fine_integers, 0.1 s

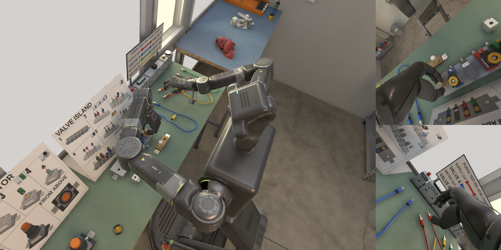R 449 -396 108, 44 -19 -88, 89 25 39, 29, tips 14 25 124, 24 68 126, 6 68 125, -10 40 66, -21 39 59. L 429 -117 66, 34 0 -94, 94 3 34, 14, tips 17 -33 124, 23 -62 125, 6 -61 125, -10 -43 56, -22 -42 51. Base. Camera 91 487 1065, 14 -59 -79, -89 -43 17
44874,-39589,10786,16713,20620,1891,2871,1443,2468,12444,2411,6831,12578,604,6846,12527,-954,4009,6557,-2132,3931,5931,42879,-11655,6642,19983,20647,3565,1370,1656,-3285,12391,2296,-6167,12455,611,-6143,12522,-1033,-4308,5564,-2202,-4232,5069,0,0,0

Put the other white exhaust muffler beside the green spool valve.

44834,-39557,10777,16704,20621,1891,2861,1452,2463,12422,2392,6873,12526,595,6829,12528,-955,4010,6569,-2115,3932,5937,42641,-11591,6725,23962,15236,2715,0,1598,-4793,11847,2258,-5840,12341,604,-5417,12190,-1015,-4264,5572,-2150,-4188,5099,-3,4,1
